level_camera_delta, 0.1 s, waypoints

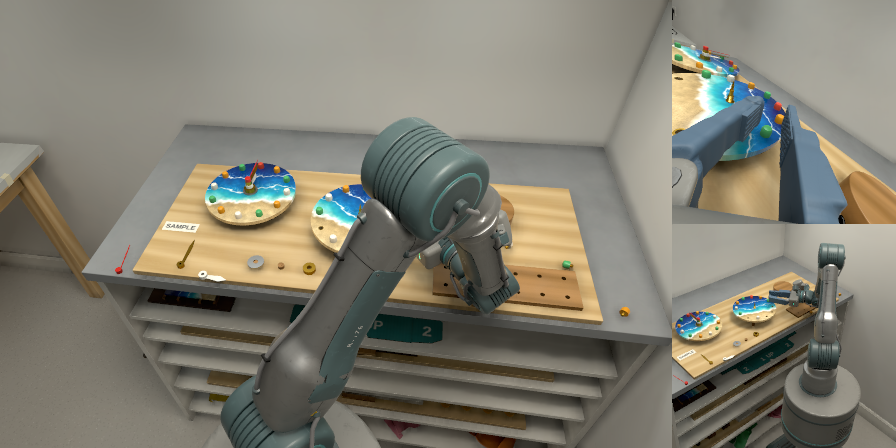R 123 680 723, -43 8 90, 89 -11 43, 26. Base. Camera 789, -4 71 71, 100 5 0

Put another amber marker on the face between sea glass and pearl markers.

R514492480501492477499 B501500500
